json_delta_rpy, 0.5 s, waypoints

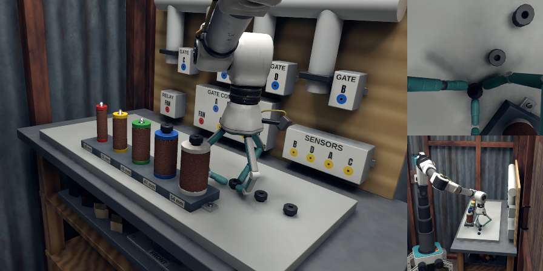R 391 -554 859, 0 0 -100, -89 45 0, 29, tips 0 -20 167, 19 10 167, -18 11 167. Base. Camera -221 -640 1196, 91 24 -32, 28 -96 7

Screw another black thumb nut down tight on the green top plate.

{"arm": {"position": {"x": 0.1, "y": -0.1, "z": 0.1}, "grip": 0.04, "thumb": {"thumb_x": 0.0, "thumb_y": 5.8, "thumb_z": -1.5}, "index": {"index_x": -6.4, "index_y": -3.1, "index_z": -1.5}, "middle": {"middle_x": 5.5, "middle_y": -3.2, "middle_z": -1.5}}, "base": {"forward": -0.1, "left": 0.1, "turn_left": 0.0}}
